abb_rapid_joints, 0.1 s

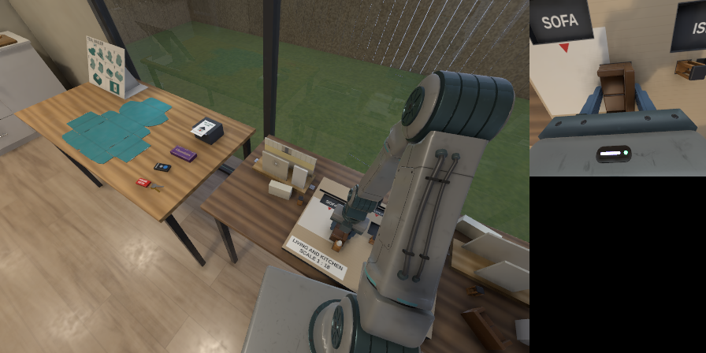R joints 0 37 0 136 2 7 13, 400 0 36, 0 0 -100, -27 -96 0, 56. Torso joints 551. Base. Camera -4 173 777, 60 19 -78, 30 -95 0
MoveAbsJ [-0.1,37.1,-0.3,135.8,2.3,7.0,13.2], vmax, fine, tool0;
g_MoveTo 55.6;
Set_torso [551.1];
Set_base [0.0,0.0,0.0];

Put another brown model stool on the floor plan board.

MoveAbsJ [-0.2,36.2,-0.4,136.0,2.3,7.7,13.2], vmax, fine, tool0;
